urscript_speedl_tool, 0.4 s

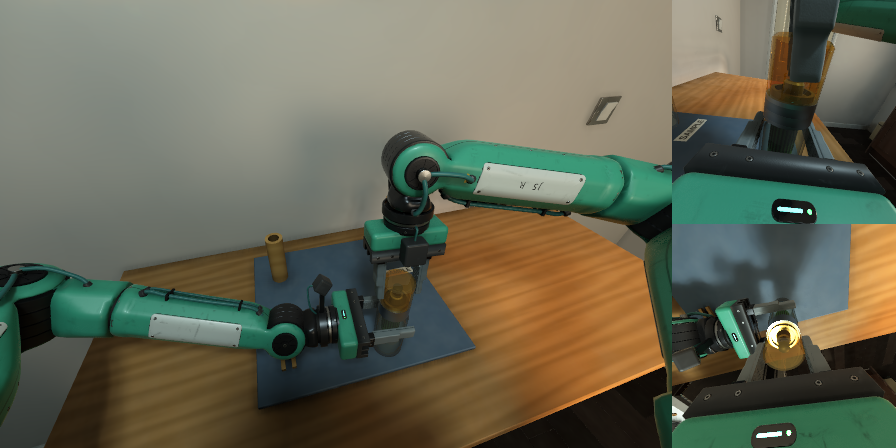R 102 349 297, 2 99 -12, 99 0 17, 53. L 118 431 301, 99 3 16, 16 0 -99, 57. Camera 532, 0 59 80, 100 0 0

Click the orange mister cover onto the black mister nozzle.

speedl(in_tool([-0.005, -0.002, -0.036, 0.00, 0.00, 0.00]), a=5) # right
rq_move(155) # right
speedl(in_tool([0.000, -0.001, -0.001, 0.00, 0.00, 0.00]), a=5) # left
rq_move(142) # left
